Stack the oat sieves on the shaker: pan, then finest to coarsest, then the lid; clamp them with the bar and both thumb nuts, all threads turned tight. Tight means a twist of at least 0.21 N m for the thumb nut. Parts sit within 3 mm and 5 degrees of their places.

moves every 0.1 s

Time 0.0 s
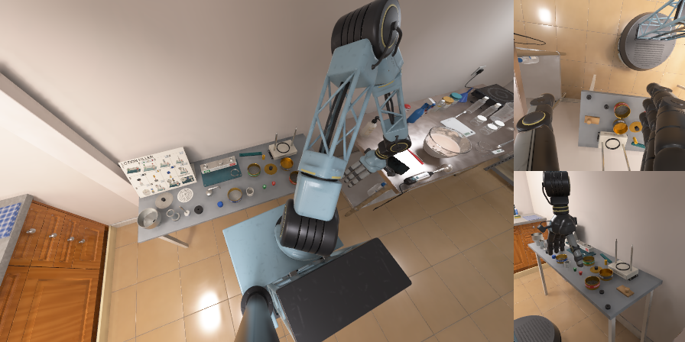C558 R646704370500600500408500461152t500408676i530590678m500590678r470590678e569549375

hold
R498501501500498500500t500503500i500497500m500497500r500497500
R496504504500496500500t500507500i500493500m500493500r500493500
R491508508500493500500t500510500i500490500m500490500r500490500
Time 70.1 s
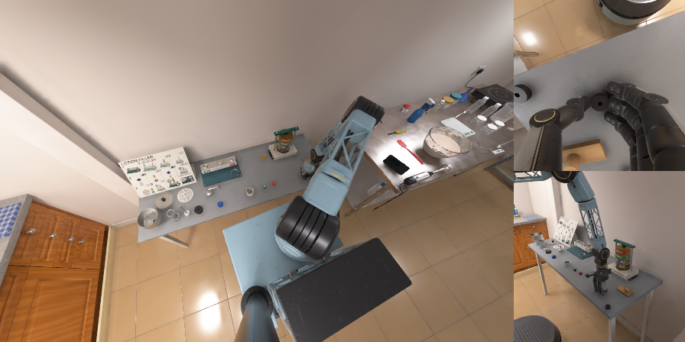C558 R605798423500600500400500505027t500475675i530519677m500526679r470519677e607619387

R500492500i500497499m500490497r500496499
R499483501500499500500i500498500m500488497e505485495
R494473504500496500500e505478494
R488466508500493501500m500487496e499470496
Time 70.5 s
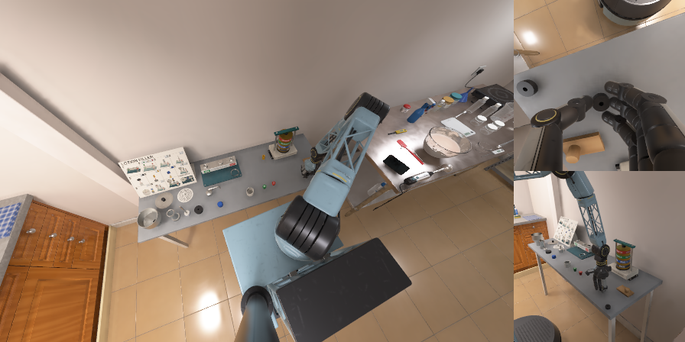C558 R605792424500600500400500503027t500477675i530517676m500527679r470516676e608613385

R480461516500488500500e495469498
R472460522500483500500e493472499
R469462524499481500500
R469463525499481500500
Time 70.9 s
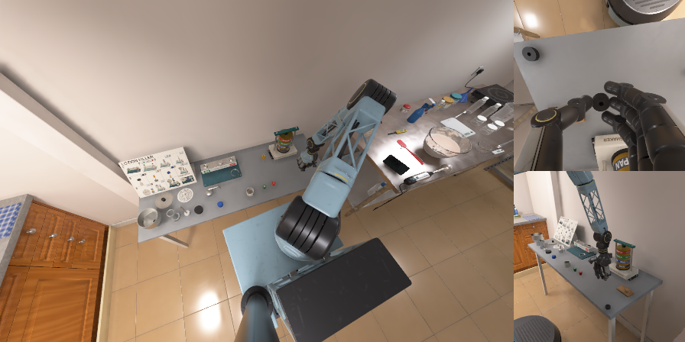C558 R594776432500600500402500481027t500477675i530516676m500527679r470516676e605601385

R468464525500481500500
R468465525500481500500
R468466524500481501500
R469465525500481501500
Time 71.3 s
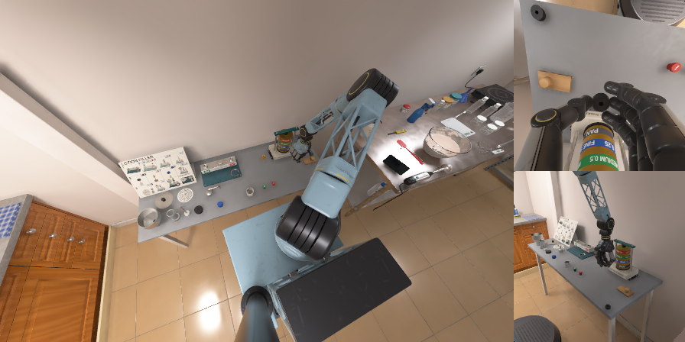C558 R581761442500600500411500455027t500477675i530516676m500527679r470516676e601592385

R469465525500481500500
R468465525500481500500
R467465525500481500500
R469465525500481500500
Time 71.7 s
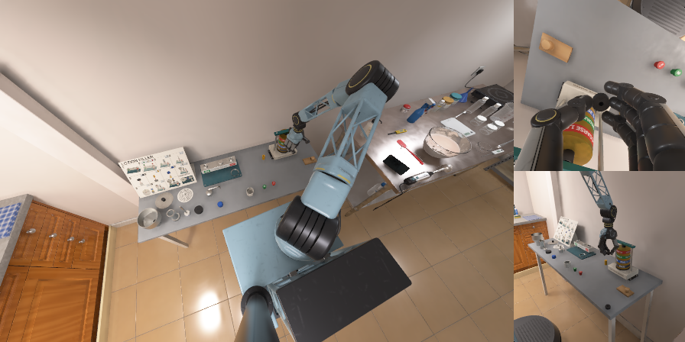C558 R568746453500600500427500432027t500477675i530516676m500527679r470516676e598587385

R469465525500481500500e494495501
R469466525500481500500e494497502
R468469526499481500500e490499505
R468473527500481500500
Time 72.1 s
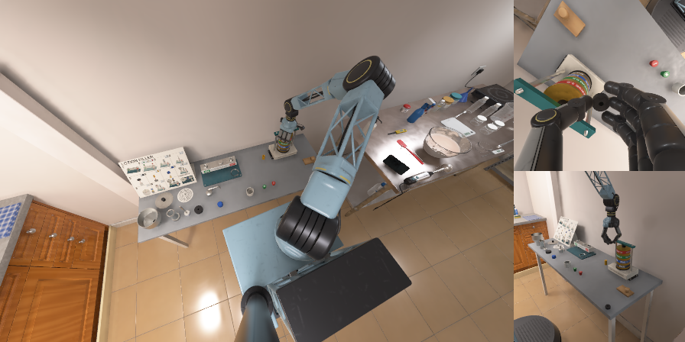C558 R555732463501600500449500414027t500477675i530516676m500527679r470516676e594585387

R468482528500481500500
R470490529500482500500
R473498527500484500500
R478504523500487500500
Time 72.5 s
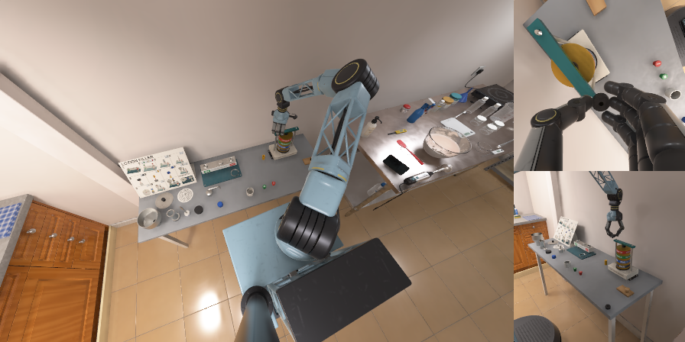C558 R542727475500600499473500404027t500477675i530516676m500527679r470516676e586590392

R485505516501491500500
R491504509501495500500
R497502504
R499501501t500507498i500499500m500486496
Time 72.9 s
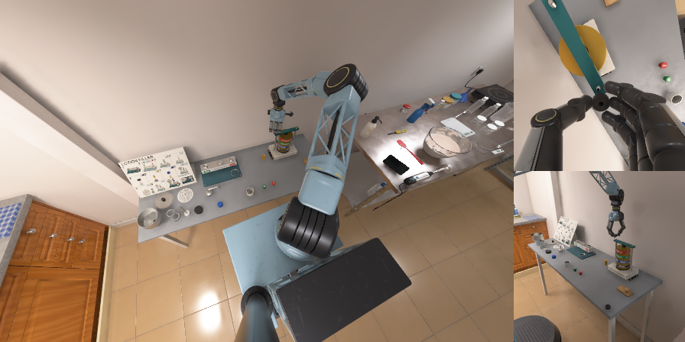C558 R538729480501600500482500402027t500477675i530516676m500527679r470516676e583595395

hold
hold
hold
R508504501496500502500
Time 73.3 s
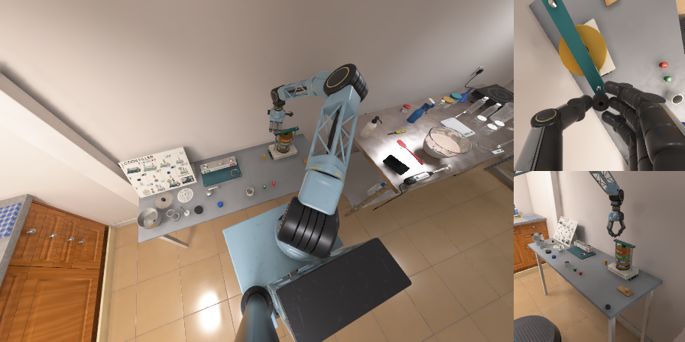C558 R538729480500600500482500402027t500477675i530515676m500526679r470516676e583595395

R514507503493500503500
R513508504494500502500
R505506502
R499505499t500506499
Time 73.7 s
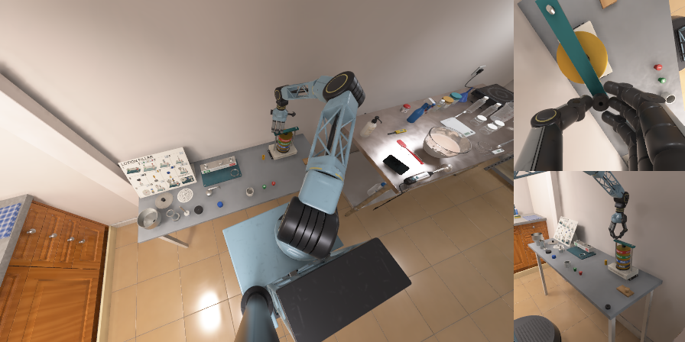C558 R542732481498600493482492402027t500477675i530515676m500526679r470516676e584602396

R498506499
R500505500
hold
Rm500489497
